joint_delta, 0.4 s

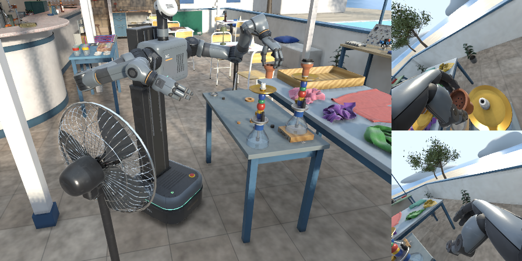R joints -40 70 51 132 95 -45 61, 477 -373 1110, 34 74 -58, 91 -42 -1, 46, tips 17 15 123, 26 78 125, 6 78 124, -13 40 67. L joints 67 42 -29 97 55 -96 39, 655 119 1151, -1 -5 -100, -98 20 0, 51, tips 17 -14 124, 27 -81 125, 6 -83 125, -14 -43 56. Torso joints 621. Base. Camera 1142 -1258 1492, -51 73 -45, 83 56 -1

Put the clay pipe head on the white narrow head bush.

R500499501500500500500501t500499500i500501499m500500500r500500500 L512474474511477493532485t504458487i498522496m500524493r500500500 B500500500
